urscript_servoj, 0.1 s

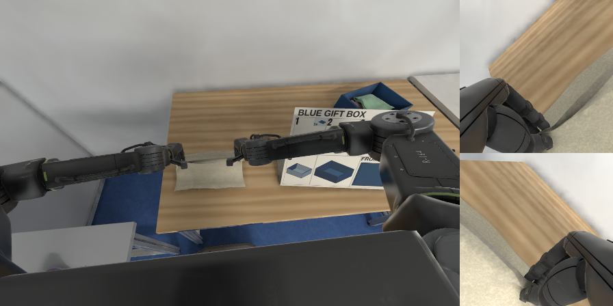R joints 70 39 -106 115 23 -64 92, 465 -73 76, 0 7 -100, 99 14 1, 4, tips 13 28 106, 17 45 106, 4 44 106, -11 39 102, -24 40 92. L joints 66 51 -100 117 23 -58 83, 468 140 75, 0 -6 -100, -99 14 -1, 3, tips 12 -28 105, 18 -44 106, 3 -44 106, -11 -38 103, -23 -40 92. Torso joints 766. Base. Head -6 57. Camera 123 -7 642, 53 -5 -84, -10 -99 0
servoj([1.2261, 0.6729, -1.8462, 2.0131, 0.3973, -1.1203, 1.6037]) # right
rq_move(243) # right
set_thumb([0.013, 0.028, 0.106]) # right
set_index([0.017, 0.045, 0.106]) # right
set_middle([0.004, 0.044, 0.106]) # right
set_ring([-0.011, 0.039, 0.102]) # right
set_little([-0.024, 0.040, 0.092]) # right
servoj([1.1447, 0.8853, -1.7485, 2.0491, 0.4017, -1.0116, 1.4458]) # left
rq_move(244) # left
set_thumb([0.012, -0.028, 0.105]) # left
set_index([0.018, -0.044, 0.106]) # left
set_middle([0.003, -0.044, 0.106]) # left
set_ring([-0.011, -0.038, 0.103]) # left
set_little([-0.023, -0.040, 0.092]) # left
set_torso([0.766])
set_base([0.000, 0.000, 0.0000])
set_head([-0.1007, 1.0006])

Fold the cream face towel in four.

servoj([1.2630, 0.6991, -1.8143, 2.0209, 0.4643, -1.0864, 1.5723]) # right
rq_move(255) # right
set_thumb([0.014, 0.045, 0.100]) # right
set_index([0.017, 0.036, 0.103]) # right
set_middle([0.004, 0.039, 0.104]) # right
set_ring([-0.011, 0.038, 0.102]) # right
set_little([-0.023, 0.040, 0.092]) # right
servoj([1.1797, 0.9086, -1.7211, 2.0587, 0.4647, -0.9838, 1.4182]) # left
rq_move(255) # left
set_thumb([0.014, -0.043, 0.100]) # left
set_index([0.017, -0.035, 0.103]) # left
set_middle([0.004, -0.040, 0.104]) # left
set_ring([-0.011, -0.038, 0.102]) # left
set_base([0.000, 0.000, -0.0001])
